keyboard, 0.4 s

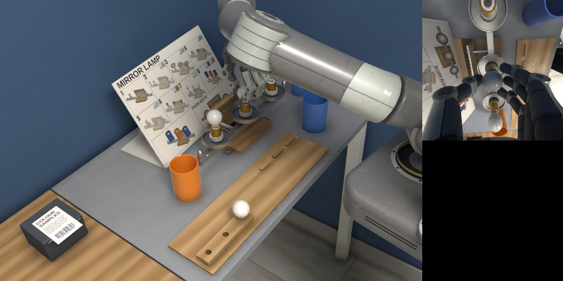R 30 777 1210, 2 100 -2, 70 -3 -71, 44, tips 0 -33 176, 30 23 177, 0 34 178, -30 22 176. Base. Camera 948, -6 62 78, 100 9 0

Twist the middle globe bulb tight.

> a1 r1 q45 z8 thumb 0 -7 0 index 0 10 1 ring 0 9 2
